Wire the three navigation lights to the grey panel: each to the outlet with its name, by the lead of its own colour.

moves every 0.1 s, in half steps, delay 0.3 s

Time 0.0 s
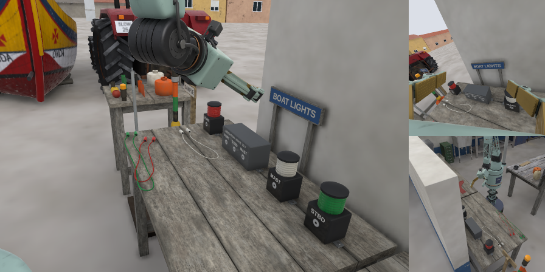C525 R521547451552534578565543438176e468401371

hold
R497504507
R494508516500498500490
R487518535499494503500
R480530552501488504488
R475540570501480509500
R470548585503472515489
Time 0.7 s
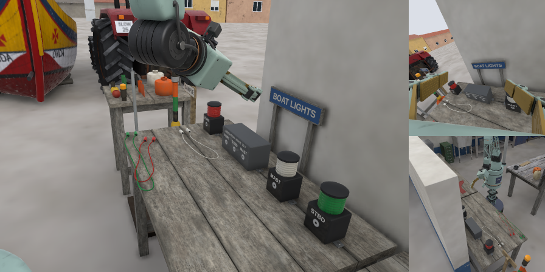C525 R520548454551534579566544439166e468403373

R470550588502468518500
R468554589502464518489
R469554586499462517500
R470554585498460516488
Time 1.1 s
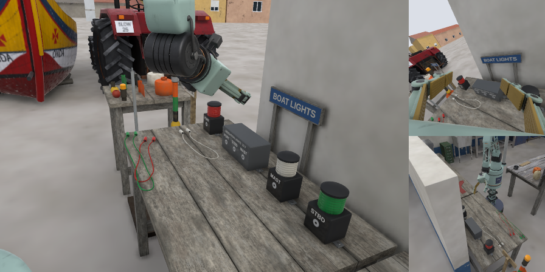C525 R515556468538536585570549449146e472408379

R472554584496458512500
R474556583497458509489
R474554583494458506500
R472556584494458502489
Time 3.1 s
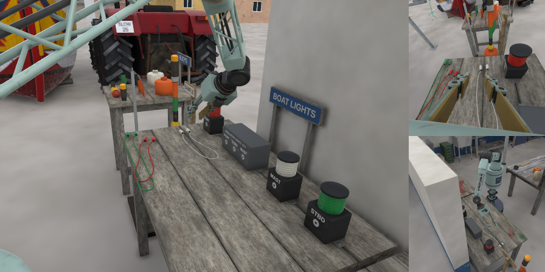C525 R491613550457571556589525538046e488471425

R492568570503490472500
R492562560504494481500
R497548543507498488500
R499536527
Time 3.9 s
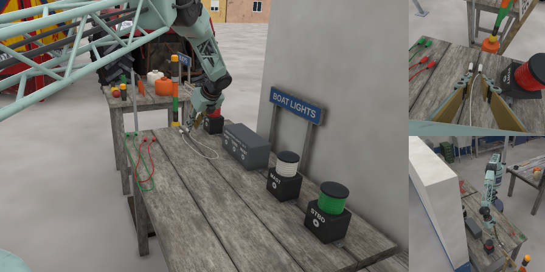C525 R487636571470582548585501552026e477500440

hold
R499500503
R497502509
R492504520
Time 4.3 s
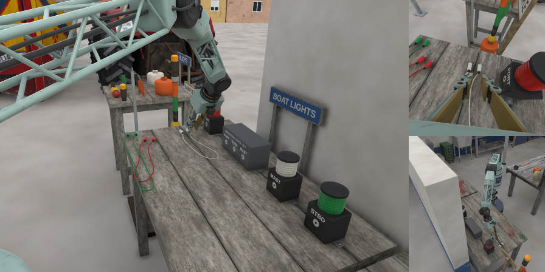C525 R488637572471582549586500551026e476501440

R485510539500502500500
R478516551
R479522548
R483526536
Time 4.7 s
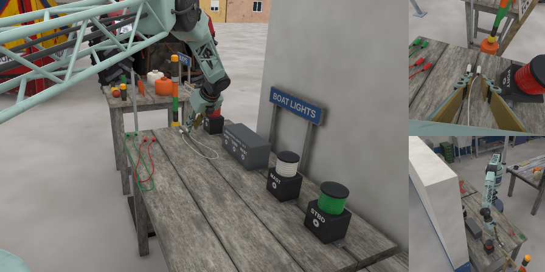C525 R487638575471582549586500551026e476503441

R490524521
R496520512
R499512506
R499508503
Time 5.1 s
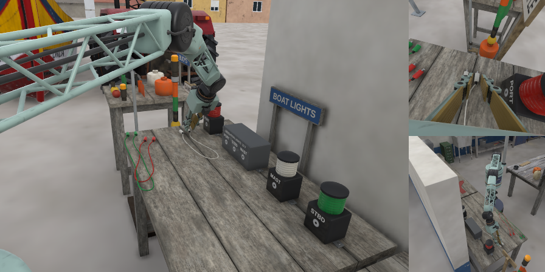C525 R483643584471583548586501551026e472518445

hold
hold
hold
R500500500500500500474
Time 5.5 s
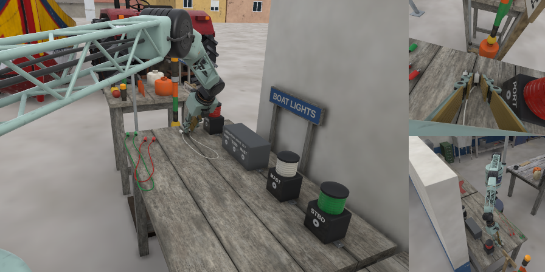C525 R482645585471582549586500551026e472520445

hold
hold
hold
hold
hold
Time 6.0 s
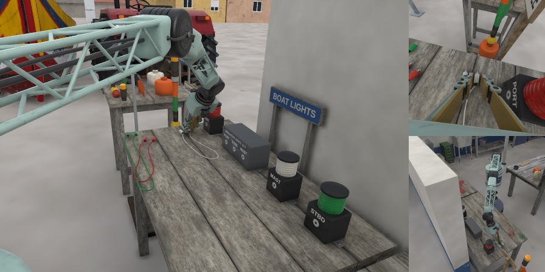C525 R482645585471582549586500551023e472519445

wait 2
R499488498
R498474497
R495454482499504506500
R491448465498506511500
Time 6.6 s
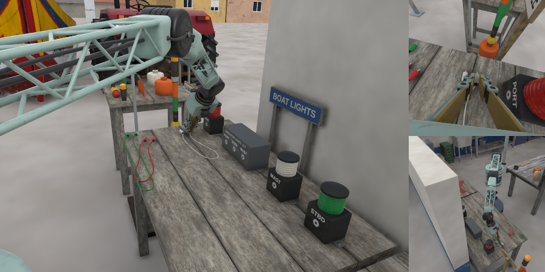C525 R482645585471582549586500551014e472519445

R494450448499512520500
R500460440497518528500
R508474437500520532500
R509480438499522532500
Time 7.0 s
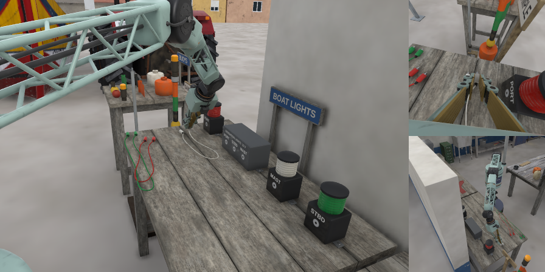C525 R481636580469580552588503547014e473503442

R513484436500524529500
R513488436499526527500
R515488437498530523500
R515490437497530521500
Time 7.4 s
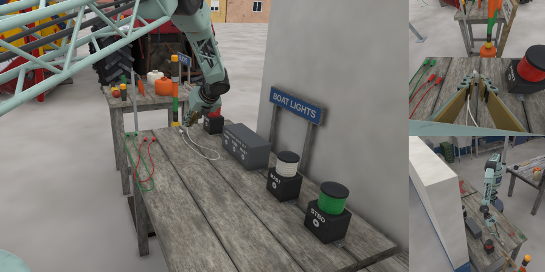C525 R483631569464573558592519534014e478492437

R517492436498532518500
R520494433497532517500
R522494432496534515500
R520496433493534512500
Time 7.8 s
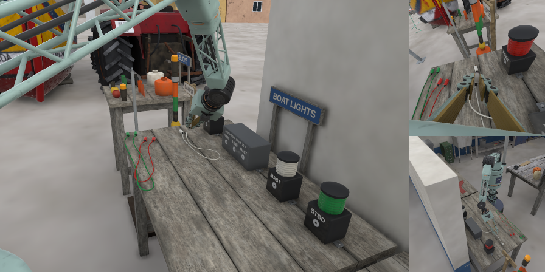C525 R486628556466567566593534513014e483481432

R521498431493536507500
R523500430492536506500
R524502428491536504500
R525504430489536502500
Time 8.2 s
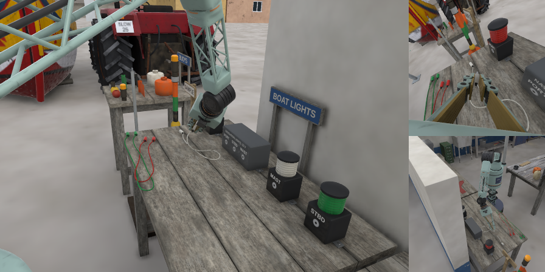C525 R490627542476564573589544490014e484471427

R527504429490538499500
R529504428489538498500
R530508430485538496500
R531510428485538496500
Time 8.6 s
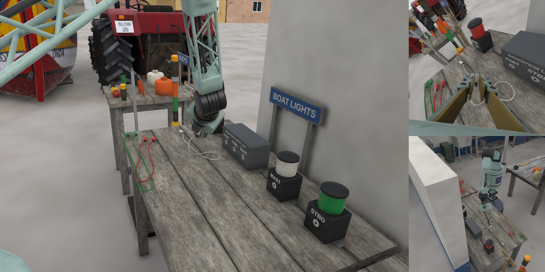C525 R496627525495568574580546463014e481460422

R534510429484538494500
R537512429484538494500
R539514433484538494500
R543516435484540494500
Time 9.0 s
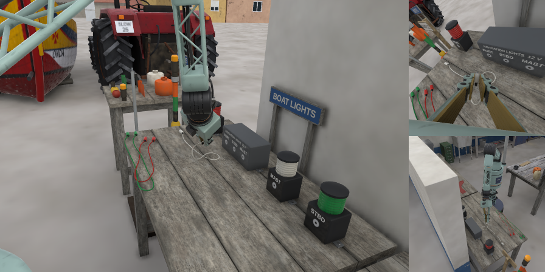C525 R502628511512572568570543443014e477455421

R554522447487540494500
R564528467489538495500
R569526495494530494500
R566516516498520494500
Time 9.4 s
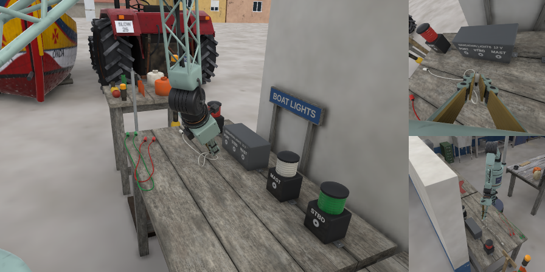C525 R510631496529577556554535423014e473451421

R551508522501512494500
R537504519
R521500513
R513500508
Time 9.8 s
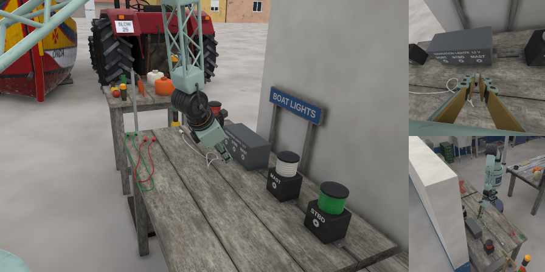C525 R523635493541579545537530412014e474456423

hold
hold
hold
hold
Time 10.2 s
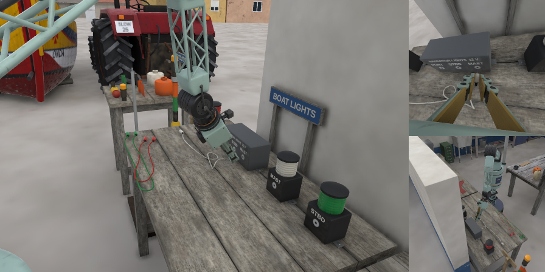C525 R529636495544578545536530412014e476458424

hold
R505500504
R511500505501502502500
R514500507
R513498506
R513500506
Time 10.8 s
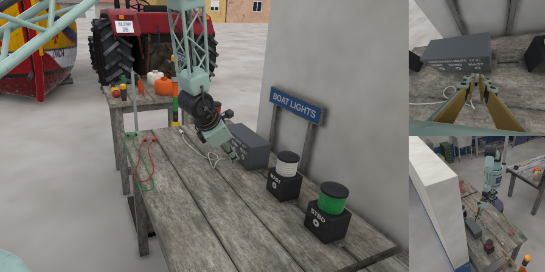C525 R529636496544578545536531412014e476458424

R516500506
R519500507
R520498508
R523498509
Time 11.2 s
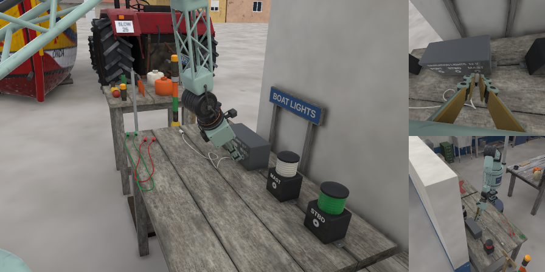C525 R532636497543578545535531412014e478459423

R524500511
hold
hold
hold
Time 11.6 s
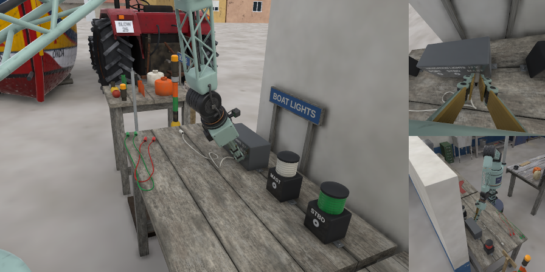C525 R534636498542580544535531411014e481459422

R509500506
R502500503
R498500501
R499500498
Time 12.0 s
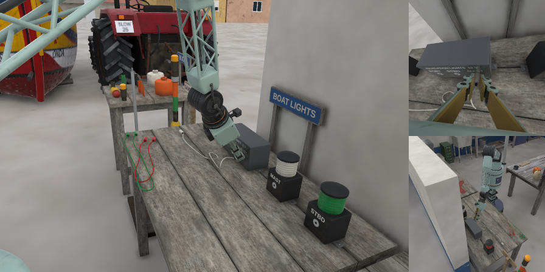C525 R534636498541580544535531412014e481459422

R499500498
R499500498500500500511
hold
hold
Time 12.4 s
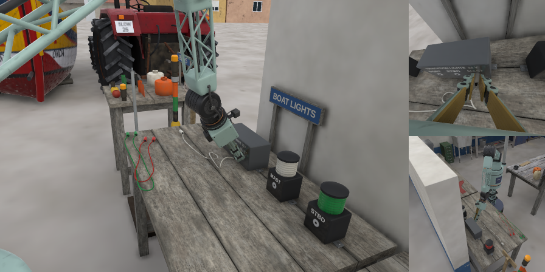C525 R534636498544578545535531412014e480459423

hold
hold
hold
R498490497
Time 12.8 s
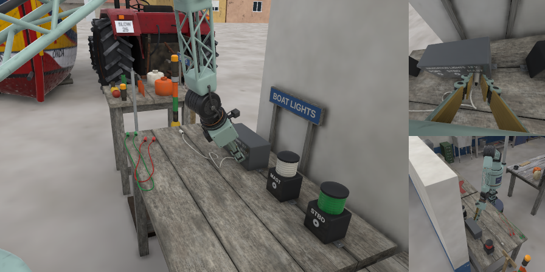C525 R534636498543578545535531412026e479459423

R494476492
R484454491501494497500
R477442498502486499500
R468444517503476498500
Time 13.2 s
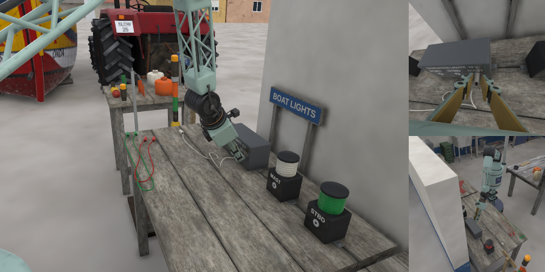C525 R534635498543578545535531412025e479459423

R461456536506468498500
R456474549506462498500
R457484555507462500500
R460492558507462500500
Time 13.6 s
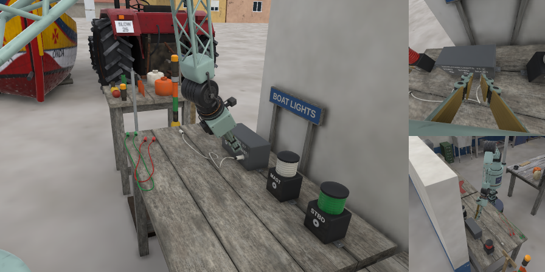C525 R527623500538576553549532419025e477449417

R458498559507460500500
R458500559510458501500
R461502560508458502500
R461504560508460502500
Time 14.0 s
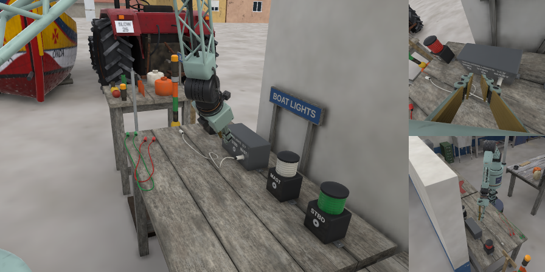C525 R518621512524573564568534435026e478450417

R460504558507460500500
R461508557506460498500
R463510556505460497500
R465510555505460497500
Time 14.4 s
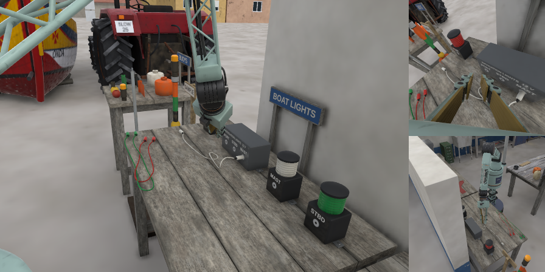C525 R511621522509571570582535454025e481453418

R465510555504460495500
R466514554501460494500
R465512552502460492500
R466514549501462490500
